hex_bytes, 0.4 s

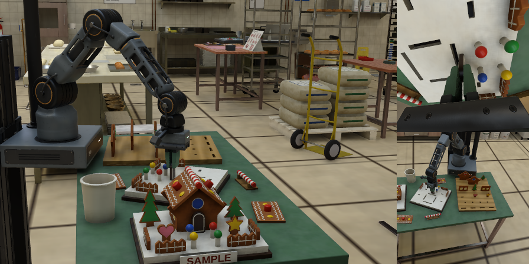R -72 478 1493, 1 100 -1, -96 1 28, 7. Base. Camera 559, 0 25 97, 100 -1 0

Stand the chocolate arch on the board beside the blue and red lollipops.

8007FE804800800800C7F800800800
